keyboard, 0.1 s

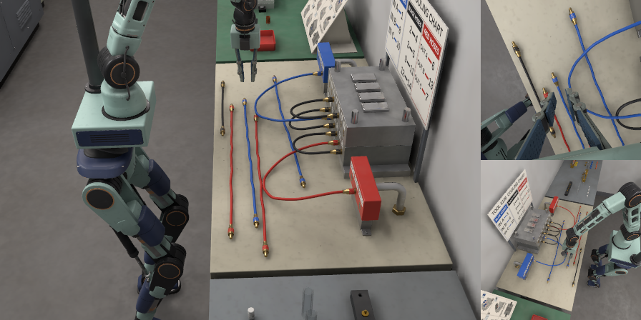R -3 960 1719, 2 100 7, 100 -1 -8, 24. Base. Camera 1095, -2 61 79, 100 3 0

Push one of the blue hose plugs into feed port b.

> a3 f1 w1 q1
